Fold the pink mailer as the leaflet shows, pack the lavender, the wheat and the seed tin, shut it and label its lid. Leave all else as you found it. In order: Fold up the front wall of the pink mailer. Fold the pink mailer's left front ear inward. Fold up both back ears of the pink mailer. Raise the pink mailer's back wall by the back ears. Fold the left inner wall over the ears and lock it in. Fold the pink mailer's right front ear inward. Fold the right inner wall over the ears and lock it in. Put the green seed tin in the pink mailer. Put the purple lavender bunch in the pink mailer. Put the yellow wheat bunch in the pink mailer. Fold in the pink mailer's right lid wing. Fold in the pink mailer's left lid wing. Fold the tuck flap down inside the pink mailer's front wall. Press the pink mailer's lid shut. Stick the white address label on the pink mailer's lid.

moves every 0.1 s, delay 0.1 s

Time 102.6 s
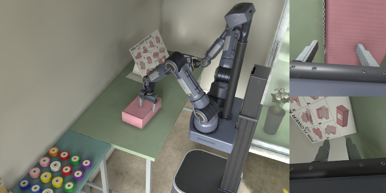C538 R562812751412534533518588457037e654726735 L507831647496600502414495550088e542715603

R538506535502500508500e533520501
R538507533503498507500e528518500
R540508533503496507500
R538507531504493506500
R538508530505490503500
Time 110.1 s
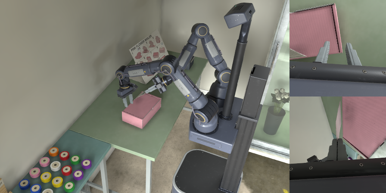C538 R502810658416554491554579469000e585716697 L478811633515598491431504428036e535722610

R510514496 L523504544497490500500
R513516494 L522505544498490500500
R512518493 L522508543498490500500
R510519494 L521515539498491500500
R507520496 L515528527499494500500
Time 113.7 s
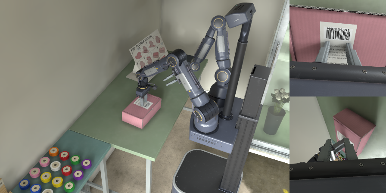C538 R536807687416553491553579469028e619709715 L501830658505600497449500414036e545721624

L506491497
L520489488
L528494483
L518504489e509494499
L506511496e501503506
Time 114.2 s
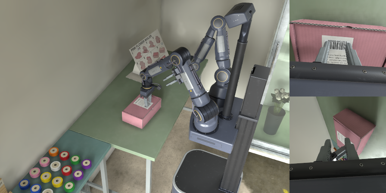C538 R536807687416553491553579469031e619709715 L509827653506600497449500414036e550716620

L501511499
R500499499 L501507499
L501506499
L501503499
L501494499
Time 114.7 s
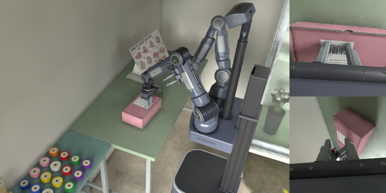C538 R536807687416553491553579469031e619709715 L509830653506600497449500414036e550717621

L498484495
L488474482
L478470470
L474470466
L474471466
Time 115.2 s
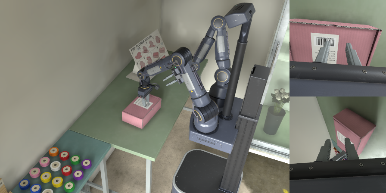C538 R536807687416553491553579469031e619709715 L501818643506600497449500414036e550712611

L475470465
L479474471
L488485483
hold
hold
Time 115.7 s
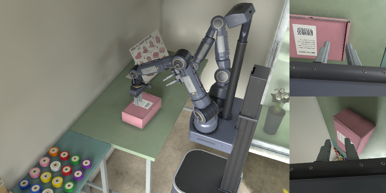C538 R536807687416554491553579469031e619709715 L492808631506600497449500414036e550710603

hold
hold
hold
R500499499 L501500501
R500499498
hold
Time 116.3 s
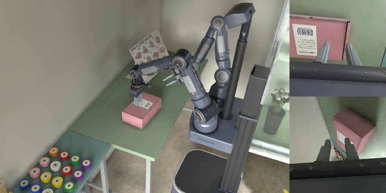C538 R536807687416554491553579469031e619709714 L492808631506600496449500414036e550710603

hold
hold
hold
hold
hold
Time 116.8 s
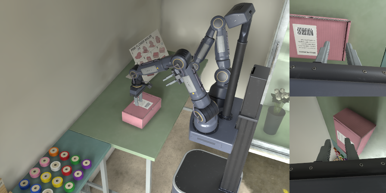C538 R536807687416554491553579469031e619709714 L492808631506600497449500414036e550710603

hold
hold
hold
hold
hold
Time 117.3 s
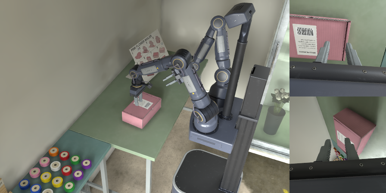C538 R536807687416554491553579469031e619709714 L492808631506600497449500414036e550710603

done
